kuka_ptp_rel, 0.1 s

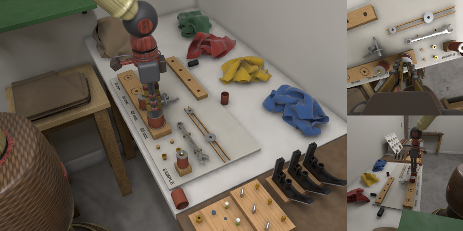R joints 4 2 42 99 0 37 11, 509 -33 101, 0 0 -100, -26 -97 0, 11. Torso joints 244. Base. Camera 310 -681 705, 27 67 -69, 90 -43 -7

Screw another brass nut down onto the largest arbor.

PTP_REL {A1 -0.11, A2 0.16, A3 -0.10, A4 -0.07, A5 -0.17, A6 0.15, A7 7.80}
GRIP(8.7)
